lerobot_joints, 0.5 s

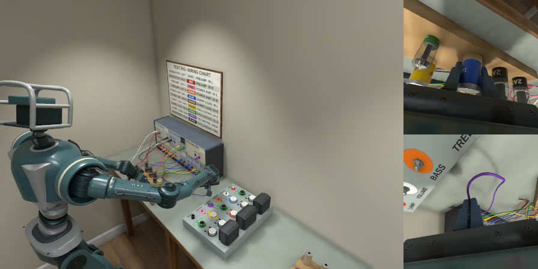R joints 63 47 -68 51 102 -59 -56, 623 -370 896, 36 40 -84, -75 67 0, 3. L joints 48 16 -79 95 16 -82 76, 494 7 847, 58 -1 -82, 1 100 0, 34. Torso joints 447. Base. Camera -278 -1027 1779, 71 54 -44, 60 -80 -2
{"right_j1.pos": 63.1, "right_j2.pos": 47.3, "right_j3.pos": -67.9, "right_j4.pos": 51.5, "right_j5.pos": 101.7, "right_j6.pos": -59.2, "right_j7.pos": -55.9, "right_grip.pos": 2, "left_j1.pos": 48.2, "left_j2.pos": 15.9, "left_j3.pos": -78.8, "left_j4.pos": 95.0, "left_j5.pos": 16.0, "left_j6.pos": -81.7, "left_j7.pos": 76.0, "left_grip.pos": 31, "t1.pos": 447.2, "forward.pos": 0.0, "left.pos": 0.0, "turn_left.pos": 0.0}

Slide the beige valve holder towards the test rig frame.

{"right_j1.pos": 63.1, "right_j2.pos": 47.2, "right_j3.pos": -67.9, "right_j4.pos": 51.2, "right_j5.pos": 101.8, "right_j6.pos": -59.3, "right_j7.pos": -56.1, "right_grip.pos": 0, "left_j1.pos": 49.4, "left_j2.pos": 15.5, "left_j3.pos": -77.4, "left_j4.pos": 90.7, "left_j5.pos": 17.3, "left_j6.pos": -78.6, "left_j7.pos": 73.4, "left_grip.pos": 27, "t1.pos": 447.3, "forward.pos": 0.1, "left.pos": -0.1, "turn_left.pos": 0.0}
